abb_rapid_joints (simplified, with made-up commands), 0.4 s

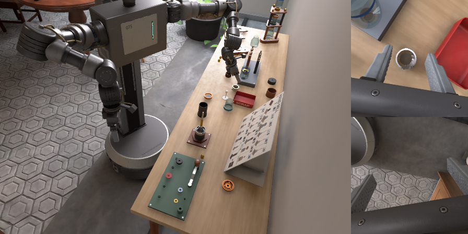R joints -52 136 39 119 -58 13 101, 458 -357 962, 0 0 -100, 83 -56 0, 110. L joints 92 71 -124 117 -62 -43 3, 423 547 816, 32 39 -87, 77 -64 0, 52. Torso joints 716. Base. Camera 1163 -645 1764, -53 47 -70, 64 77 3
T_ROB_R: MoveAbsJ [-52.2,135.9,39.4,118.9,-58.4,12.6,100.6], v10, fine, tool0;
T_ROB_R: g_MoveTo 110.0;
T_ROB_L: MoveAbsJ [92.2,71.2,-124.0,116.8,-62.3,-43.1,2.8], v10, fine, tool0;
T_ROB_L: g_MoveTo 51.6;
Set_torso [715.6];
Set_base [0.0,0.0,0.0];

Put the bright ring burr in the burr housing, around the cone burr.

T_ROB_R: MoveAbsJ [-52.1,135.8,39.4,119.0,-58.4,12.6,100.6], v10, fine, tool0;
T_ROB_L: MoveAbsJ [80.5,65.5,-121.2,109.6,-57.5,-46.2,9.2], v150, fine, tool0;
T_ROB_L: g_MoveTo 49.4;
